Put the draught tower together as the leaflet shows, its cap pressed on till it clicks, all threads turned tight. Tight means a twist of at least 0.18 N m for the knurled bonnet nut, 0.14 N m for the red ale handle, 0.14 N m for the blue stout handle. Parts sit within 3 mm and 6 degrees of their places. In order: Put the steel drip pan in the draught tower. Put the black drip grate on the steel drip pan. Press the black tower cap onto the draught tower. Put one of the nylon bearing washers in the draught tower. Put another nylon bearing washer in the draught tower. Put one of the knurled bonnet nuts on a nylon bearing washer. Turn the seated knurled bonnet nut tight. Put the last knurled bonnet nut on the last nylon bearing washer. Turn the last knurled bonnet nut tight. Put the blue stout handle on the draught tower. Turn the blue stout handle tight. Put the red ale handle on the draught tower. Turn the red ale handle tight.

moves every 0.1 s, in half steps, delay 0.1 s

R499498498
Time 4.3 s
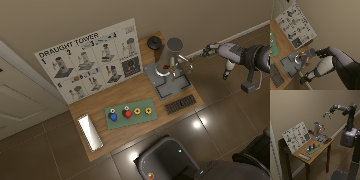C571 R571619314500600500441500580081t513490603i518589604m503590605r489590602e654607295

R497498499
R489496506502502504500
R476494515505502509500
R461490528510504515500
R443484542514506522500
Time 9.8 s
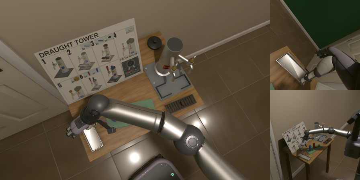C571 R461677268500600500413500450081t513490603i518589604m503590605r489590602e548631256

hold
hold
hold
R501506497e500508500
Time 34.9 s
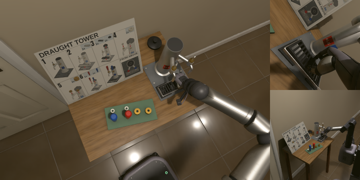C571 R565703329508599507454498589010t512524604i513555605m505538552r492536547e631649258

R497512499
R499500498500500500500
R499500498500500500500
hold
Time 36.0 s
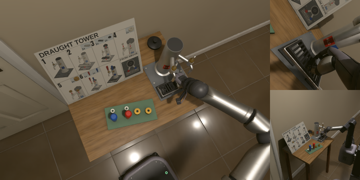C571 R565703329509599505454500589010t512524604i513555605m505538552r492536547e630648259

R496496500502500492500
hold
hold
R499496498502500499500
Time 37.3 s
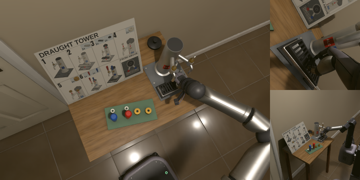C571 R565702329517598509454500589010t513524604i513555605m505538552r492536547e628646260

R499484498508500502500
R499484498508500502500
R499484498509500504500
R500492496512500505500
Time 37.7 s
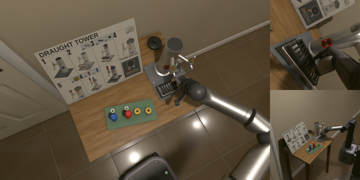C571 R565700329516598513453496588010t513524604i513555605m505538552r492536547e629647259

R502500495513500507500
R502506492510500506500
R501508493
R502508495500500500500
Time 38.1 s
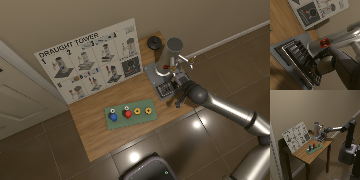C571 R565700329513597519454489588010t513524604i513555605m505538552r492536547e632649257

R498508496496500497500
R498510501490500494500
R496510505485500492500
R496512505484500491500
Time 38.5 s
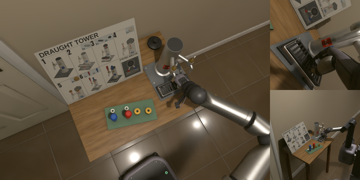C571 R565702329514598516454492588010t513524604i513555605m505538552r492536547e632649258

R496510505487500493500
R496510502
R498512501
R500500500500500500500
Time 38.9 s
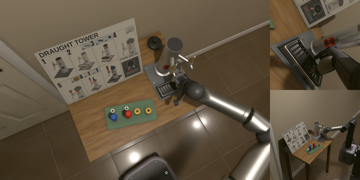C571 R565703329518598510453499588010t512524604i513555605m505538552r492536547e628646260

Rt503513496i502488497
hold
hold
hold
hold
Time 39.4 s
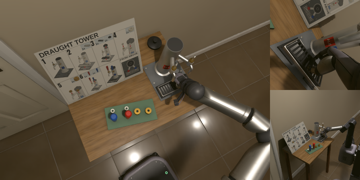C571 R565703329518598510453499589010t513524604i513555605m505538552r492536547e628646260

R497498499496500502500
R496498500496500505500
R494496501496500505500
R496496500497500506500
R496496500
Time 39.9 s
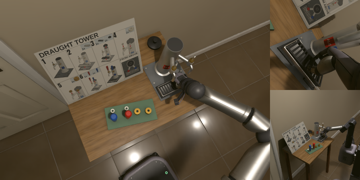C571 R565703329516598508453500588010t513524604i513555605m505538552r492536547e628646260

R497496499
hold
hold
Rt500512496i502487496
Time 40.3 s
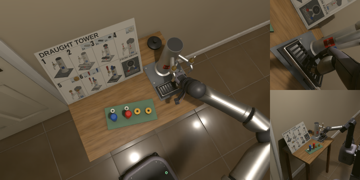C571 R564702329514599507453500589010t514524604i513555605m505538552r492536547e628646260

hold
hold
R499496498501502502500
R499492498503500505500
R501486497504500507500
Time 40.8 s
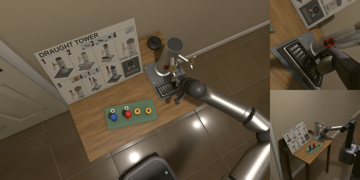C571 R564702329514599507454500589010t513524603i513555605m505538552r492536547e628646260

R501484497505498509500
R501482497505500509500
R500488496507500510500
R502496495510500510500
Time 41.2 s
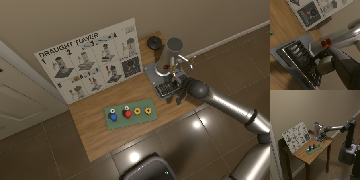C571 R565700329509599509453496588010t513524603i513555605m505538552r492536547e630647259

R501504493512500509500
R501508493
R500508496
R500508496499500498500
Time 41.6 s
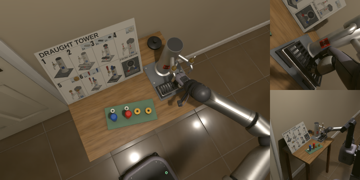C571 R565700329504599515454488588010t513524603i513555605m505538552r492536547e633651256

R499508498494500497500
R498510501487500493500
R496514505482500492500
R499498498503500501500
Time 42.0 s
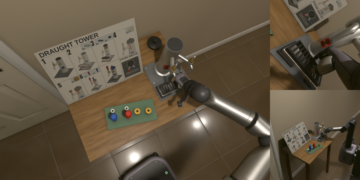C571 R565701329505599513454491588010t513524603i513555605m505538552r492536547e633650257

hold
hold
hold
hold
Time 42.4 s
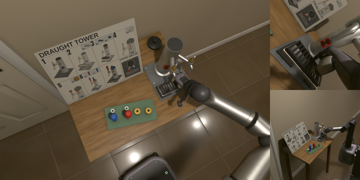C571 R565701329505599514454490588010t513524603i513555605m505538552r492536547e633651257

hold
R502496499500502500500
R504494500500504500500
R504492500
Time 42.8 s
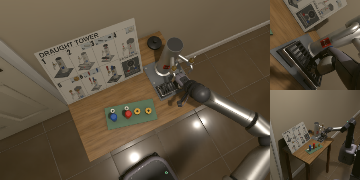C571 R565701329505599514454490588010t513524603i513555605m505538552r492536547e633651257

hold
hold
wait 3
Rt502512497
hold
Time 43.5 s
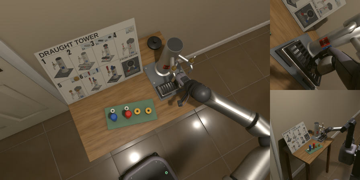C571 R565700329505599514455490589010t513524603i513555605m505538552r492536547e633651256

hold
R497498499501500497500
R495498498503502494500
R493498499508502493500
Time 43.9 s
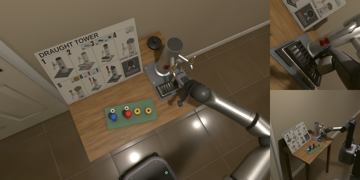C571 R565700329505599514455490589010t513524604i513555605m505538552r492536547e633651256

R495494498512500498500
R498494496516500505500
R502498495518500508500
R502504492515500508500
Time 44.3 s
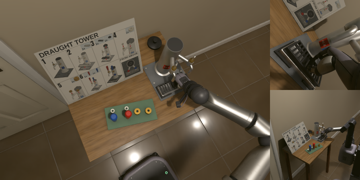C571 R565700329507598520456485588010t513524604i513555605m505538552r492536547e634651256

R501506493
R499508494
R500508496499500498500
R499508498494500497500
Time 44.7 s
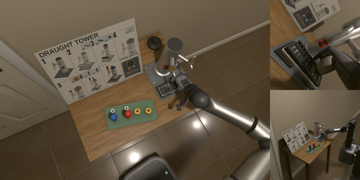C571 R565701328504596526456478587010t513524604i513555605m505538552r492536547e636655254

R496508502486500494500
R496510505483500493500
R494510506485500492500
R496510505490500494500
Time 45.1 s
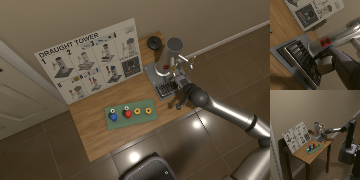C571 R565702328506598520456484588010t513524604i513555605m505538552r492536547e634652256

R498510501
R500508500
R499506498
hold
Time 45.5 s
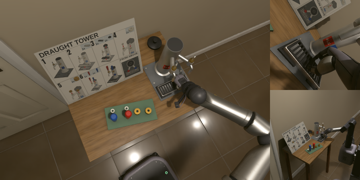C571 R565704329509598516455489589010t513524604i513555605m505538552r492536547e632650258

hold
hold
R500500500t500507498i501492498
Rt500501500i500499500
R500498500t500498500i500501500
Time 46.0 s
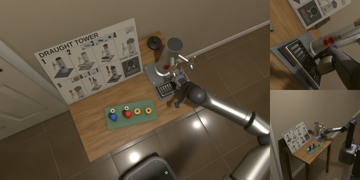C571 R565705329509598516455490589010t513524604i513555605m505538552r492536547e632650258

Rt500497500i500502500
R499492498t500497500i500502500
R499486498
R499472498500500500500
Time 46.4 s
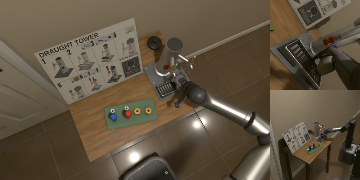C571 R565704329509598516455490589014t513521604i513558605m505538552r492536547e632650258

R499462498t500498501i500501500m500499504r500499504
R497468499i500502500m500500505r500498505
R497480499t500498501m500501506r500498506
Rm500500505r500499505
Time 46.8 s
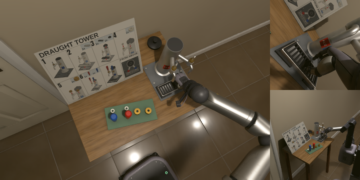C571 R565700329508598516455490589017t513519604i513559605m505537555r492535549e632649257

R499496498m500500504r500500504
Rm500500502
Rm500500502
Rt500499500i500501500
Rt500493501i501508501m499499510
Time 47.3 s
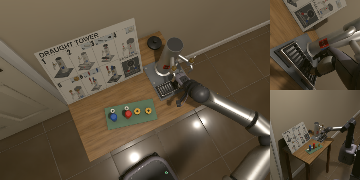C571 R565699329509598516455490589019t513518605i513561605m505537561r492534555e632649257

Rt500483501i501517501m498511529
Rt500477500i504522500m499535541
Rt500477498i506520498m500546535
Rm501540516
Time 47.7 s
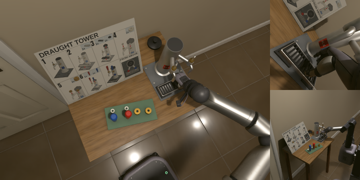C571 R565699329509598516455490589044t512504606i514576607m504545589r492534555e632649257

Ri504506498m502525502
Rm501512499
hold
hold
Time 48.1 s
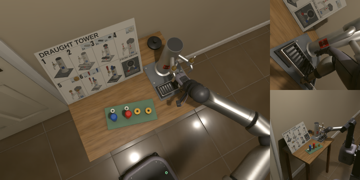C571 R565699329509598516455490589081t512490603i519586605m505587605r492534555e632649257

Rm500501500
Rt500501500i500502499m500499500
R501494493i500503499m500499500
R506490481498502501500t500502501i500501500m500498500
R515476460496502505500t500502501m500498500
R526462438493504508500t500504501m500498500
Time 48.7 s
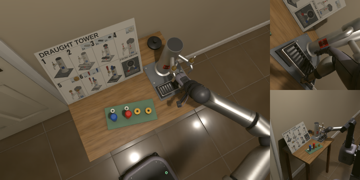C571 R565698327508598515456490589081t512491603i520586605m505588605r492534555e633650256

R529442423492506511500t500506501
R526428413491506514500t500502501m500499500
R510416417491508512500t500503500i500496500m500495500
R490410426491508512500t500504500m500495500
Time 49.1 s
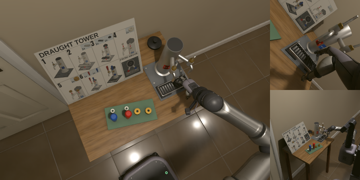C571 R570689315502599511459491591079t512495605i520586605m505586605r492534555e640660249

R464406442491508512500i500496500m500495500
R442406456490508515500t500504500i500496500m500495500
R423410480490508515500t500504500i500495500m500495500
R410416501490508515500t500504500m500495500e451388540
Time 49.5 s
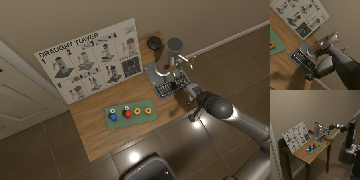C571 R564674306495600506464492593068t512500605i519580606m505580605r492534555e640658250

R401424526491508514500t500504500i500496500m500495500e432384543
R393434546492506515500t500504500i500496500m500495500e420390541
R394442564492506515500t500504500i500496500m500495500e410402539
R398448576493508517500t500504500i500496500m500495500e402418537
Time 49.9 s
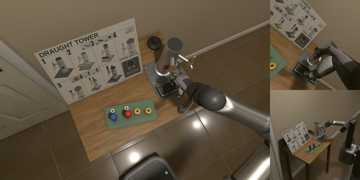C571 R548662310487599501469495595057t513504605i519575606m505574605r492534555e630639256

R403452586493508517500t500504500i500496500m500495500e396438538
R407454593493508517500t500504500i500496500m500495500e390452536
R413456599495508516500t500504500i500496500m500496500e384468538
R416456602495508516500t500504500i500495500e377482537
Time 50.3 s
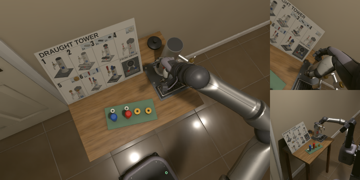C571 R532654324478598497473497596048t513509605i519570605m505568605r492534555e613627263

R422458599497510515500t500504500i500498500m500498500e373494534
R428460593497508515500t500500499m500499500
R443468576498508513500t500504500i500498500m500497500
R461476555499506510500t500501500i500499500m500501500
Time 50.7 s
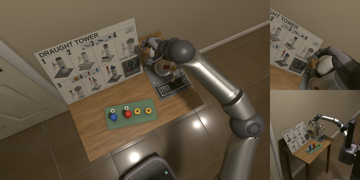C571 R518647340470595494478499598042t513512604i519567605m505566605r492534555e592625268

R480484531t500501500m500501500
R491490514t500499500
hold
hold
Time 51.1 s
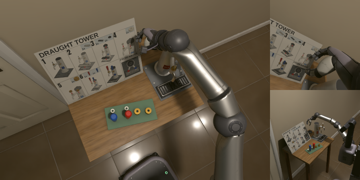C571 R514645346467594494480499598041t513513604i519566606m505566605r492534555e580626269

hold
R501498497500500500500
B501496501
B502486502
B505472504
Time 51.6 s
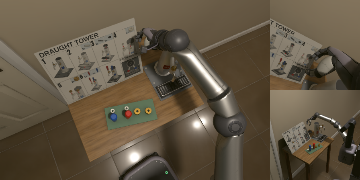C571 R514644346467594495480499598041t513513604i519566606m505566605r492534555e580626270

B507460506
B509450508
B510442509
B511437510
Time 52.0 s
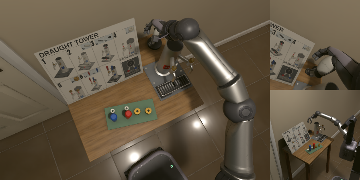C571 R525645357467594494478499598041t513513604i519566606m505566605r492534555e590626280

B511435511
B511436510
B511440509
B510448508
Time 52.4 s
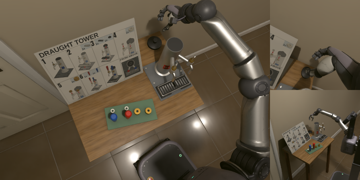C571 R540645375467594493475499597041t513513604i519566606m505566605r492534555e606626300

R495496496 B508457507
B505468505
B503481503
hold
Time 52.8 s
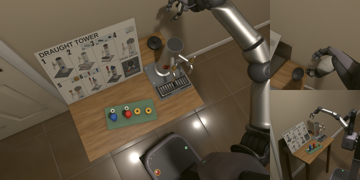C571 R548645386467594492473499596041t513513604i519566606m505566605r492534555e618626313

hold
hold
hold
hold
